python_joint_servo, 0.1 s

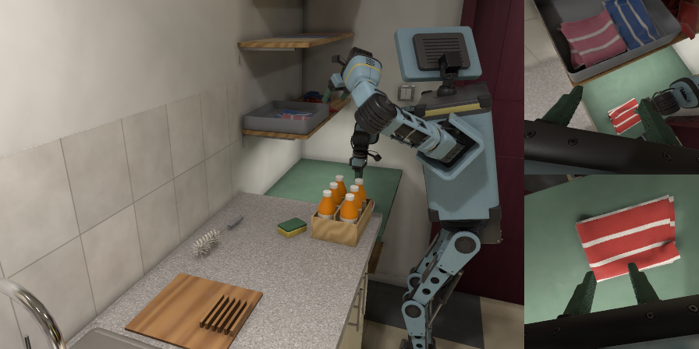R joints 90 28 -94 114 76 -82 -92, 368 -65 926, 0 5 -100, 2 100 5, 47. L joints 137 48 -81 110 -76 78 -148, 443 143 1349, 51 -39 -76, -61 -79 0, 81. Torso joints 495. Base. Camera 22 1726 1659, 40 -84 -36, -91 -42 -2
right.servo_j([1.578, 0.482, -1.649, 1.988, 1.321, -1.433, -1.602])
right.gripper.move(0.047)
left.servo_j([2.385, 0.840, -1.407, 1.928, -1.332, 1.361, -2.586])
left.gripper.move(0.081)
torso.move(0.495)
base.move(0.000, 0.000, 0.000)

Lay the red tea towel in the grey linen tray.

right.servo_j([1.551, 0.519, -1.655, 1.994, 1.295, -1.391, -1.628])
left.servo_j([2.386, 0.839, -1.408, 1.928, -1.332, 1.361, -2.585])
